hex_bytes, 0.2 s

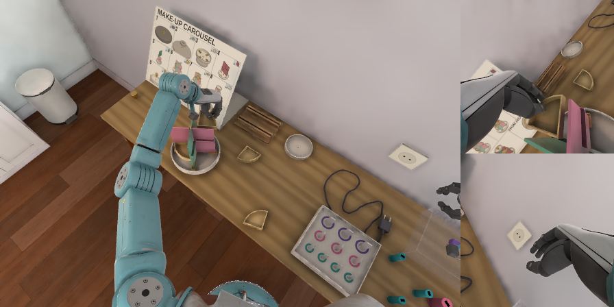R 617 713 240, 7 87 50, 12 -50 86, 18, tips 15 30 124, 24 63 126, 6 63 126. L -59 739 550, -2 100 -3, -79 -3 -62, 0, tips 15 -40 124, 24 -54 125, 6 -53 125. Base. Camera 923, 1 88 47, 100 -1 0

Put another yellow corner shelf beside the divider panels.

800800800800800800CFA8008008008008008008008008007F67F99B7800800800FEC800800800800800800800800800800800800
